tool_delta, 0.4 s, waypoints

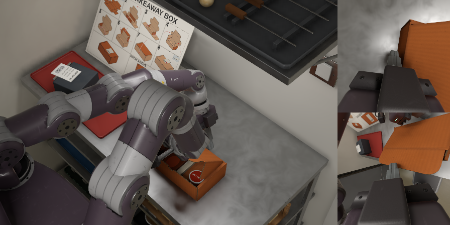R -6 1102 864, -27 75 60, 69 59 -42, 0. L 121 1256 971, 25 88 -40, -71 -12 -70, 0. Base. Camera 1311, 0 75 66, 100 0 0

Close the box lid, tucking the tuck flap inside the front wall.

R500500500500500500500 L498501504501501500504 B500500500
